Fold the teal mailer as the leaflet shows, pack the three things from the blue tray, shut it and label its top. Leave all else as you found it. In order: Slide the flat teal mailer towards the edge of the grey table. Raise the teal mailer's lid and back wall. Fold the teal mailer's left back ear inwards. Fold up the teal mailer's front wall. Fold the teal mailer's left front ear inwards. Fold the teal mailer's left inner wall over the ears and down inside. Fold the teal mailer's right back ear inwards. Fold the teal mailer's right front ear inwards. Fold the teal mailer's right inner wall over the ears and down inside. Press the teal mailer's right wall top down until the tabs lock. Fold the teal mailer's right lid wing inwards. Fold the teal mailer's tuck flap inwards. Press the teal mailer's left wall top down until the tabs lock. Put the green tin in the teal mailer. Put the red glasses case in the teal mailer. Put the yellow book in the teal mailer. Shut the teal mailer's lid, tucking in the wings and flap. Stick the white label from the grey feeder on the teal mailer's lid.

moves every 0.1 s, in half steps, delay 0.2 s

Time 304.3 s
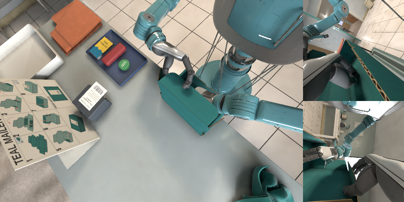C571 R503613299500545411587455478051t515513625i520580626m504578626e499626408 L519661295463592487563514424000t511460623i522454624m504449625e618611262

R485470567t497497499i501505499
R475484571t499499500i500500499
R473490565t500501500i500498500
R484496537
R494498510
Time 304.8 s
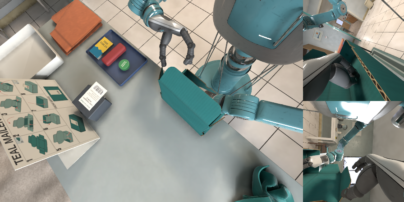C571 R501602315501547412585454476068t515505624i521589625m504587625e495622420 L519661295463592487563514424000t511460623i522454624m504449625e618611262

Rt500501500
hold
hold
R498502498
R494504504502504500500 L510530494
R481510523508514494500 L510514496
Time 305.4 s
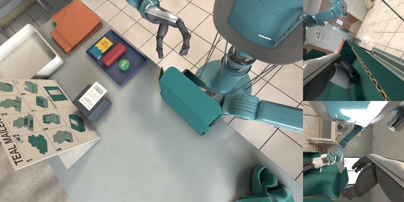C571 R500602320501547412586454476066t515506625i521587625m504587625e496621425 L519661295464592487563514424000t511460623i522454624m504449625e618611262

R468514541517524489500 L506498496
R462514552521530487500 L492486502496498496500
R462514554521532487500 L474480507494498498500t502492497i500503499m501503498
R460516554521532487500 L451488514490496500500t503481491i499512494m501507496
R460518552523530487500 L435502517486494499500t504471485i498519490m501510494
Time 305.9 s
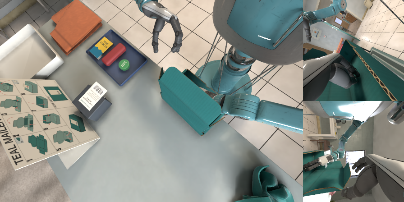C571 R494604327491556418578452459065t515506625i521587625m504587625e497618435 L519660295466593485564511424000t512459623i523450625m504449625e617611261

R460518552523530487500 L429508517484494497500t503481491i497510495m500507496
R460516552521530487500 L429510515486496497500t502492496i499502499m500505497
R460518552521532487500 L433508511492496500500t501500500i501498502m500503499
R460518552523532489500 L438504503t500507502i500492503m500501500
R458518552523532489500 L440502499m499500500
